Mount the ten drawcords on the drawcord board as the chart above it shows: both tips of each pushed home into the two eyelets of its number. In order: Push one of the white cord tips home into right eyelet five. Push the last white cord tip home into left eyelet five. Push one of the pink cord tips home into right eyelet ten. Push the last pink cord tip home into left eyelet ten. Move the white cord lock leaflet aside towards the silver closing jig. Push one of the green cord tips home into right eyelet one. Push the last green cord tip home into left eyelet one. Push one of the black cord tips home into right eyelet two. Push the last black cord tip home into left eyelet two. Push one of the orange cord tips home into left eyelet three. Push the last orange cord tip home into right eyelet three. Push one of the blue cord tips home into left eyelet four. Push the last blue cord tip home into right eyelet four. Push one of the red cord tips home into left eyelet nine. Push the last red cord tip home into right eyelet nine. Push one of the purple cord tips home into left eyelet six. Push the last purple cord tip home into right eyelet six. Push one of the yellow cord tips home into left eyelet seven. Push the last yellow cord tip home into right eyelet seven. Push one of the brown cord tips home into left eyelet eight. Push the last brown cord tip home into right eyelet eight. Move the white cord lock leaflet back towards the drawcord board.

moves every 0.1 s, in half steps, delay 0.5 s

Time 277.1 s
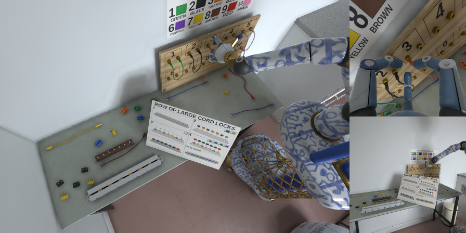C566 R557678419475548584538585464025t500479633i518510632m482510632e640605350

R507590491462552572500
R507590491462552572500
R507588491462554570500
R507588491462556568500e482540527
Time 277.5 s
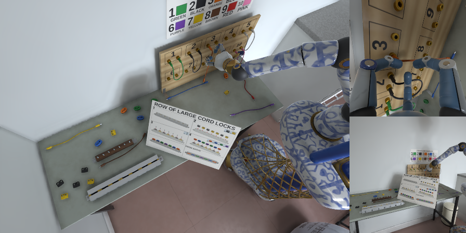C566 R558695417474554580478577440025t500479633i518510632m482510632e636610351

R505582493459558567500
R506572497457558565500
R504556501453560564500
R501540508446562560500
